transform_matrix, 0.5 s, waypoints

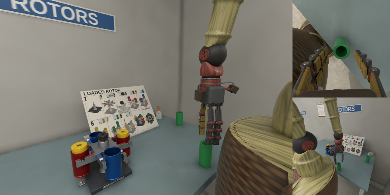R 285 22 125, 1 0 -100, 94 -34 1, 62. Base. Camera -45 396 349, 91 -38 -18, -39 -92 -2
matrix: 0.341 0.940 0.005 0.285 0.940 -0.341 0.000 0.022 0.002 0.005 -1.000 0.125; gripper: 0.062
base: 0.000 0.000 0.000

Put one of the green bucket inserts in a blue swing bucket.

matrix: 0.343 0.939 0.001 0.286 0.939 -0.343 0.000 0.022 0.001 0.001 -1.000 0.099; gripper: 0.038
base: 0.000 0.001 0.000
